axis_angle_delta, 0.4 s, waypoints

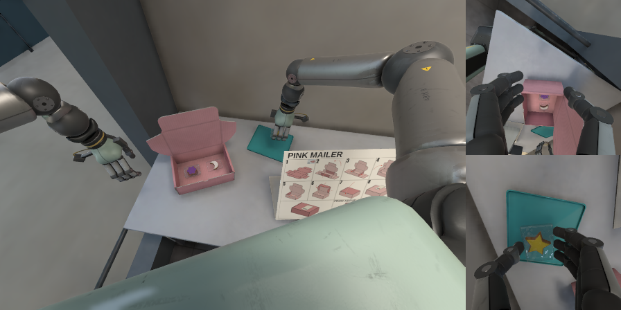R 581 -389 93, 0 1 -100, -89 46 0, 47, tips 0 -41 145, 23 24 147, 0 24 147, -23 24 147. L 532 227 189, -1 -17 -99, 100 -1 -1, 67, tips 0 44 145, 23 -41 147, 0 -41 147, -23 -41 147. Base. Head -17 56. Camera 123 -22 733, 53 -16 -83, -30 -96 0

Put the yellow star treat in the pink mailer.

right position: -3.3 14.1 1.5; rotation: -0.05 -0.10 0.99 10.3; gripper: 3.3; thumb: 0.0 0.9 -0.1; index: 0.0 -0.5 -0.1; middle: 0.0 -0.5 -0.1; ring: 0.0 -0.5 -0.1
left position: 0.1 0.0 -0.1; gripper: 6.8; thumb: 0.0 0.0 0.0; index: 0.0 0.0 0.0; middle: 0.0 0.0 0.0; ring: 0.0 0.0 0.0
base: 0.0 0.0 0.0
head: 0.1 0.0
